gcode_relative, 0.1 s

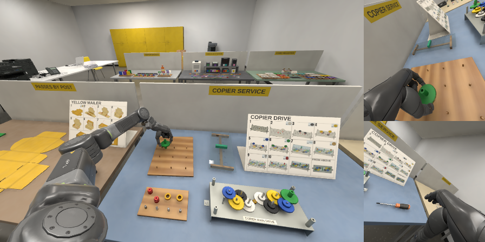R 405 -411 222, 42 2 -91, 91 5 42, 96, tips 15 -12 123, 21 106 124, 4 106 125, -13 107 122, -28 104 102. L 492 515 84, -8 -14 -99, -88 47 0, 31, tips 15 -15 124, 15 -76 126, 6 -45 63, -10 -42 56, -22 -42 51. Base. Head 38 30. Camera 81 57 607, 66 53 -53, 62 -79 -2

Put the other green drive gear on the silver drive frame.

T2 G91 G1 X-5.3 Y-22.2 Z4.0 A0.1 B-0.1 C-4.0 S15.3
